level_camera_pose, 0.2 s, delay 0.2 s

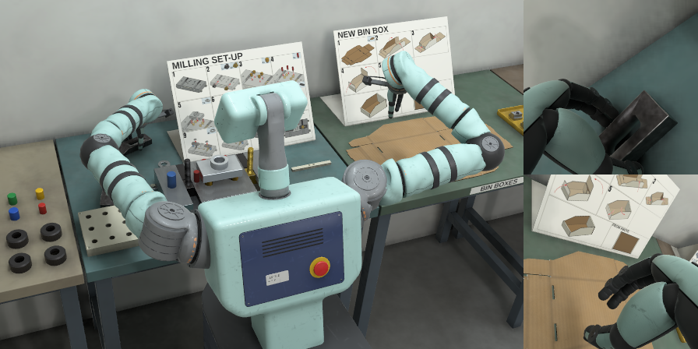R 399 932 1556, 0 100 0, 40 0 92, 28, tips 13 19 105, 20 59 105, 6 60 105. L -335 1117 1630, 0 100 0, 68 0 -73, 50, tips 12 -8 104, 20 -71 105, 6 -71 105. Base. Camera 1135, 2 60 80, 100 -4 0
R600733639500600500540500592028t500500500i500500500m500500500 L416779658500600500568500427050t500500500i500500500m500500500 B500500500

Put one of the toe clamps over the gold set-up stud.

L416780658500600500568500427040t500494500i500506500m500505500
